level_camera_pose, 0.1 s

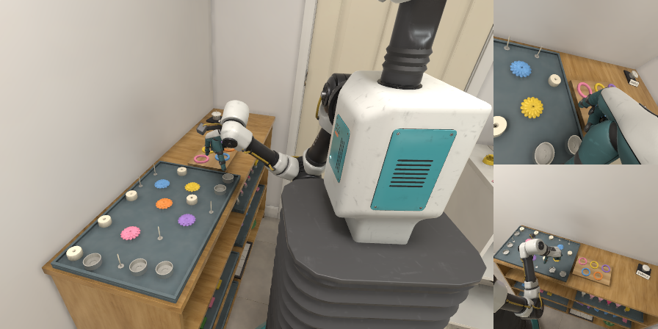R -91 505 853, 0 100 0, -56 0 83, 72, tips 15 -12 123, 16 105 124, 6 44 74, -10 40 66, -21 39 60. Base. Camera 650, 2 52 85, 100 -4 0
R477626463500600500444500583072t500500500i500500500m500500500r500500500l500500500 B500500500

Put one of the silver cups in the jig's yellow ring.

B517534509
